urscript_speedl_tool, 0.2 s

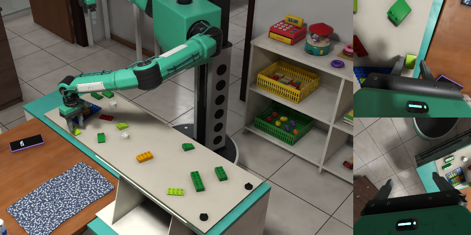R -459 900 2112, 1 100 0, 51 0 -86, 110. L -463 1164 1530, 0 100 -1, -68 -1 -73, 45. Base. Camera 1224, -1 59 81, 100 1 0

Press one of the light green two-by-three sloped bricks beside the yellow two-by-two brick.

speedl(in_tool([0.000, 0.000, 0.000, 0.00, 0.00, 0.00]), a=5) # right
rq_move(0) # right
speedl(in_tool([0.000, 0.000, 0.000, 0.00, 0.00, 0.00]), a=5) # left
rq_move(152) # left
set_base([0.000, 0.000, 0.00])
